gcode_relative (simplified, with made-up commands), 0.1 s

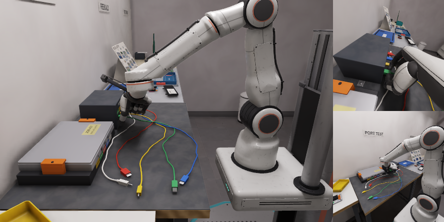R 575 -146 37, 38 -19 -90, -18 -97 13, 2, tips 21 51 154, 25 85 158, 9 64 89, -14 61 79, -31 59 72. Base. Camera 411 782 417, -2 -94 -35, -100 2 0

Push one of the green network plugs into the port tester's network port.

G91 G1 X-1.6 Y0.6 Z3.2 A0.0 B0.0 C0.0 S4.7
M100 (thumb) 0.3 -1.9 0.1
M100 (index) 0.1 2.0 0.5
